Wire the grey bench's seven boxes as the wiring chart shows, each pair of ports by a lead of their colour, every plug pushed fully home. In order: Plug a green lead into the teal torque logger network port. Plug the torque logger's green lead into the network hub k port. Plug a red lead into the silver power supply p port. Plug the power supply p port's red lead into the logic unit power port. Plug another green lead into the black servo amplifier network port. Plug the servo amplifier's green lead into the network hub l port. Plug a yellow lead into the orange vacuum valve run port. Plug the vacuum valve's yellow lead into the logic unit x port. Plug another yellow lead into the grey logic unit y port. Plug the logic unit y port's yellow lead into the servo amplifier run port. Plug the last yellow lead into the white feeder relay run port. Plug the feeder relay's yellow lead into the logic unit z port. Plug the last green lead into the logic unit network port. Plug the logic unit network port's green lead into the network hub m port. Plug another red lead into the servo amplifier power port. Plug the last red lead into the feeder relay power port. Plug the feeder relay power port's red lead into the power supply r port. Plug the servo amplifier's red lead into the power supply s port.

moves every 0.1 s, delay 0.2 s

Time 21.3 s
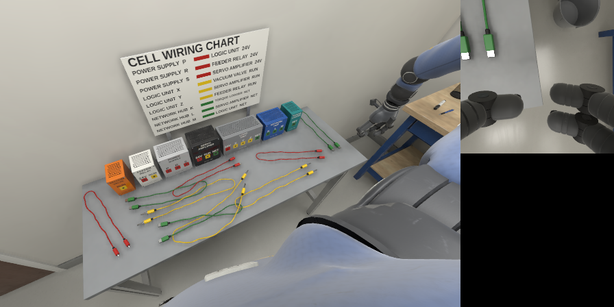C551 R668670420509599510596489525024t500475658i515521660m485521660e653498339 E474552

hold
hold
hold
hold
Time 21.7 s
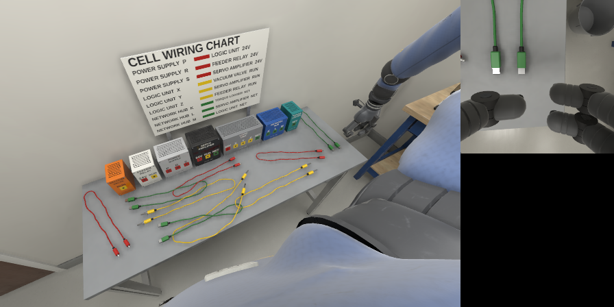C551 R652675424505600505593494535022t500477658i515521660m485521660e635495358 E474552

hold
hold
R501497498501500501500
R500498499
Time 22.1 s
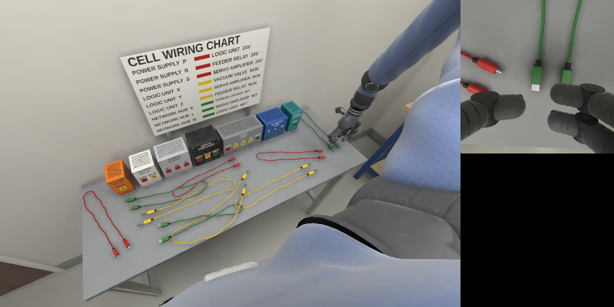C551 R639684422501600499591500542022t500477658i515521660m485521660e624499368 E474552

R497503505
R494510511
R491517518
R489522523500501500500
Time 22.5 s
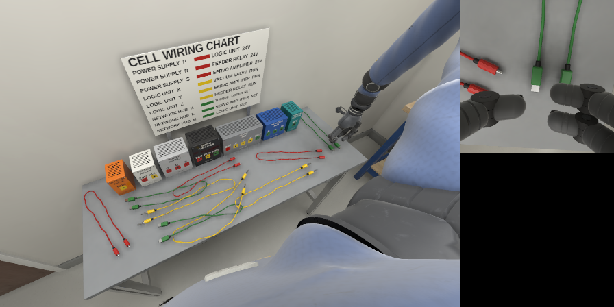C551 R638685424500600500591500543022t500477658i515521660m485521660e624500369 E474552

R489523522
R491522518
R494518510
R497513502
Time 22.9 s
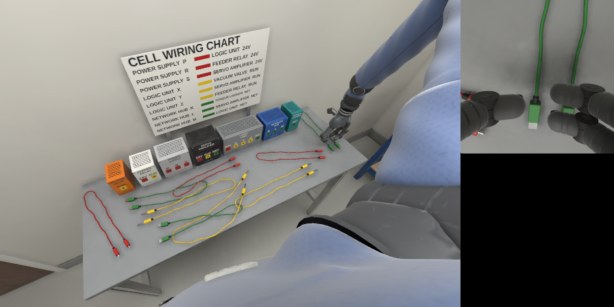C551 R634695433500600499591501542022t500477658i515521660m485521660e620511376 E474552

R500508496
R502505493
R503502490
R504500488
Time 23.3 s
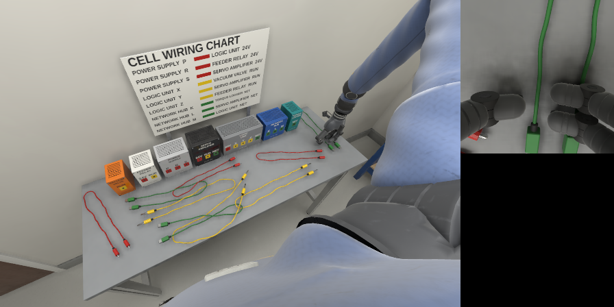C551 R632702435500600499591501542022t500477658i515521660m485521660e619518379 E474552

R504499487
R505498486
R505498487
R503498490
